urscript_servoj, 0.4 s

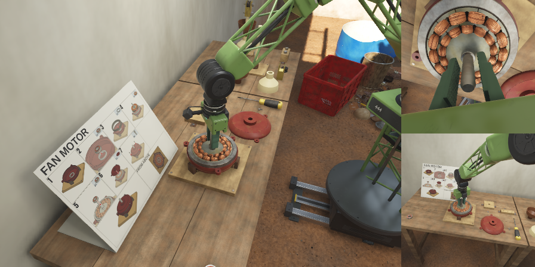R joints -2 46 86 0 48 -1, 965 31 92, 1 0 -100, 5 -100 0, 30. Torso joints 581. Base. Camera 1189 687 728, -20 -73 -65, -96 27 0
servoj([-0.0347, 0.8056, 1.4933, -0.0031, 0.8351, -0.0108])
rq_move(182)
set_torso([0.581])
set_base([0.000, 0.000, 0.0000])

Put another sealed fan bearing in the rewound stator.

servoj([-0.0342, 0.7640, 1.4639, -0.0030, 0.9065, -0.0113])
set_base([0.000, 0.000, 0.0002])
